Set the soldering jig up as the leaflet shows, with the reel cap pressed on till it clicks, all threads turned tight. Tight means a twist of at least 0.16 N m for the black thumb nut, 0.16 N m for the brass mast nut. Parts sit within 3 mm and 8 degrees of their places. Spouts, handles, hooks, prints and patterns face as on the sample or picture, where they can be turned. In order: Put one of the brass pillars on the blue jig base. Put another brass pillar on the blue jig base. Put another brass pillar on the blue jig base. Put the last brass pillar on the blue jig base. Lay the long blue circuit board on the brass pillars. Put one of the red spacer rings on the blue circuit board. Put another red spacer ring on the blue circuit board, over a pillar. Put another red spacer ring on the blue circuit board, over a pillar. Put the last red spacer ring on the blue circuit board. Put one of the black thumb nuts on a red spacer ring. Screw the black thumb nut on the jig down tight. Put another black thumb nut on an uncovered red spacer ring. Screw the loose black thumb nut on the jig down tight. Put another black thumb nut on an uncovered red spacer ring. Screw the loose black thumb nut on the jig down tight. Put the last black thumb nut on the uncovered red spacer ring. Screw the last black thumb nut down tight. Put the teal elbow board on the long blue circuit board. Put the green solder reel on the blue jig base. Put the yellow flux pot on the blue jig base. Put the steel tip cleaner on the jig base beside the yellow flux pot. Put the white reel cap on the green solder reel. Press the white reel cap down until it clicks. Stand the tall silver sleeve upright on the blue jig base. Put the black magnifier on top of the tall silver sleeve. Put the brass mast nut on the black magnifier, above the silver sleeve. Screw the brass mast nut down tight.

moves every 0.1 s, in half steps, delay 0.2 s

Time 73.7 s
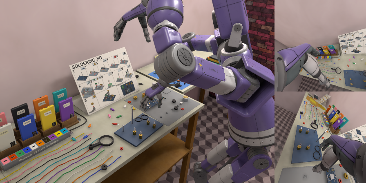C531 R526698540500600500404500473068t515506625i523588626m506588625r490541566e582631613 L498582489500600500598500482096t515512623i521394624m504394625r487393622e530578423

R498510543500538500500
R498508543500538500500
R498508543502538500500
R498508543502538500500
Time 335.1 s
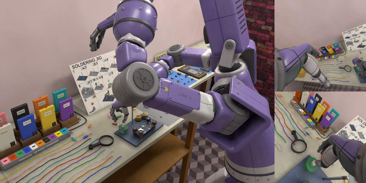C531 R483698510500600500406500535028t515526624i524568625m507568625r490540566e555628557 L481582460500600500594500467096t515512623i521394624m504394625r487393622e501578390

hold
R500502500
R500506500
R500510500
R500512500
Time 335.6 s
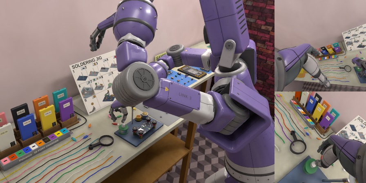C531 R482698511500600500406500535028t515526624i524568625m507568625r490540566e555629556 L481582460500600500594500467096t515512623i521394624m504394625r487393622e501578390

R500512500
R502518500
R502522500
R502524500
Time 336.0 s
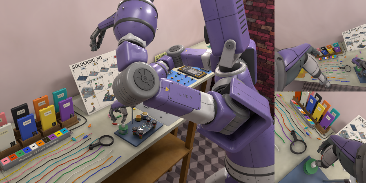C531 R482699510500600500406500534027t515526624i524568625m507568625r490540566e555629556 L481582460500600500594500467096t515512623i521394624m504394625r487393622e501578390

R502528500t500499501
R503532503t501498501
R503536503
R498502501500500500500
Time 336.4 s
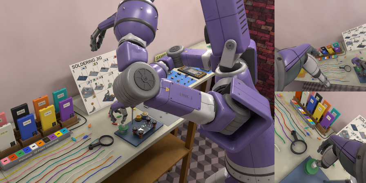C531 R482699510500600499406500534027t514526624i524568625m507568625r490540566e555630556 L481582460500600500594500467096t515512623i521394624m504394625r487393622e501578390

Rt502498502
hold
Rt501500500
hold
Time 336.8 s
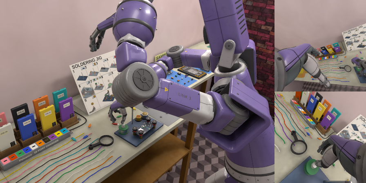C531 R481699510501600499406501534029t515524625i524568625m507568625r490540566e555630556 L480583460500600500594500467096t515512623i521394624m504394625r487393622e501578390

hold
R511500498 L498502501
R524496495t501501500
R533500491
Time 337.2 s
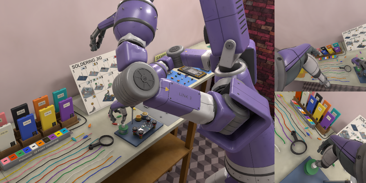C531 R482699510500600499406500534029t515524624i524568625m507568625r490540566e555630556 L481582460500600500594500467096t515512623i521394624m504394625r487393622e501578390

R532508487
R521522491e502508499
R509528496t500503500i500497500m500497500
R500520498t500508500i500495500m500491500
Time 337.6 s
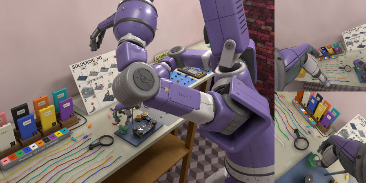C531 R488700508500600499406500534028t515525624i524568625m507568625r490540566e557631557 L481582460500600500594500467096t515512623i521394624m504394625r487393622e501578390

R500510500502500500500i500495500m500495500
Rt499505500i500494500m500494500
Ri500494500m500496500
Rt500503499i499499499m499498499
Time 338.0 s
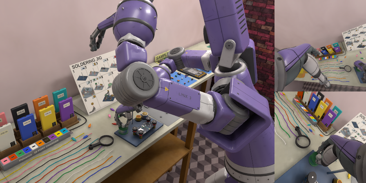C531 R488703508499600500406500534016t516531625i524563626m507562625r490540566e557632557 L481582460500600500594500467096t515512623i521394624m504394625r487393622e501578390

Rt500507498i499499499m499498499r500500497
Rt501508497m499498498
Rt500507498i500498499m500497499r500500497
R500498502t500507498i500497499r500500497
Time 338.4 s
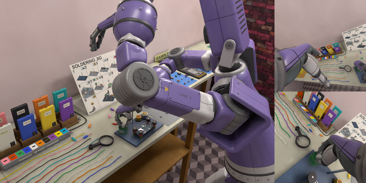C531 R488703508500600500406500534012t515533624i523560625m506559625r490540564e557632557 L481582460500600500594500467096t515512623i521394624m504394625r487393622e501578390

Rt500507498r500500497
R498496500
Rr500500497
hold
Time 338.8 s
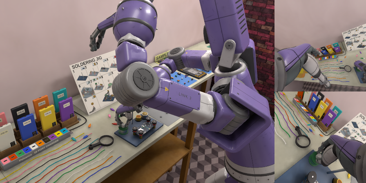C531 R488703508500600500406500534011t515533624i524560625m506558624r490540561e557632557 L481582460500600500594500467096t515512623i521394624m504394625r487393622e501578390

Rr500501497
hold
hold
R500496502t500504499i500499500m500499500
Rt501500500i500501500m500499500r500499501
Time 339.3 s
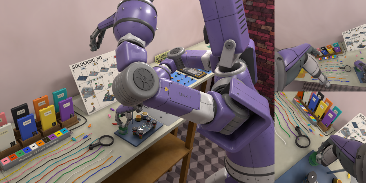C531 R488703508500600500406500534011t515533624i524560625m506558625r490541557e557632557 L481582460500600500594500467096t515512623i521394624m504394625r487393622e501578390

Rt500499500m500501500
Rt500499500i500502500m500502500
Rt500499500i500503500m500503500
Rt500498500i500503500m500504500
Rt500494500i500505500m500508500r500500503
